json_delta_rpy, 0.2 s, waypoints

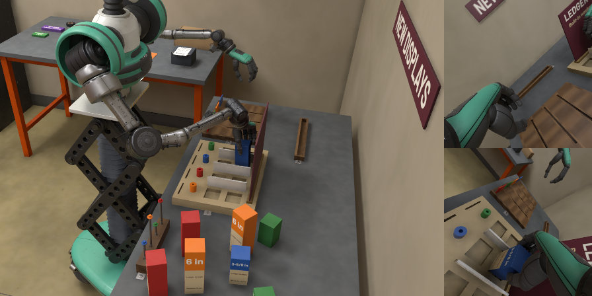R 462 26 898, 18 -9 -98, -3 99 -9, 47, tips 16 15 124, 21 77 125, 5 77 125, -12 76 122, -28 73 109. L 398 438 981, 24 -5 -97, -95 20 -24, 28, tips 15 -25 124, 21 -68 125, 4 -68 125, -12 -69 122, -28 -71 110. Base. Camera 638 -1320 1804, -15 82 -56, 98 22 5

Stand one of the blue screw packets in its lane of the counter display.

{"right": {"position": {"x": -1.6, "y": 1.2, "z": -1.0}, "rotation": {"roll": 0.9, "pitch": 0.8, "yaw": 0.0}, "grip": 0.33, "thumb": {"thumb_x": 0.6, "thumb_y": 22.9, "thumb_z": -4.0}, "index": {"index_x": -0.4, "index_y": -11.1, "index_z": -2.0}, "middle": {"middle_x": 0.3, "middle_y": -7.0, "middle_z": -2.0}, "ring": {"ring_x": -0.2, "ring_y": -3.1, "ring_z": -1.1}, "little": {"little_x": 0.1, "little_y": -0.2, "little_z": 0.0}}, "left": {"position": {"x": -0.2, "y": -0.1, "z": 0.2}, "thumb": {"thumb_x": 0.5, "thumb_y": 0.0, "thumb_z": 0.1}, "index": {"index_x": 0.0, "index_y": 0.1, "index_z": 0.0}, "middle": {"middle_x": 0.0, "middle_y": -0.1, "middle_z": 0.2}, "ring": {"ring_x": 0.0, "ring_y": -0.1, "ring_z": 0.0}, "little": {"little_x": 0.0, "little_y": -0.2, "little_z": 0.0}}, "base": {"forward": 0.1, "left": 0.1, "turn_left": 0.0}}
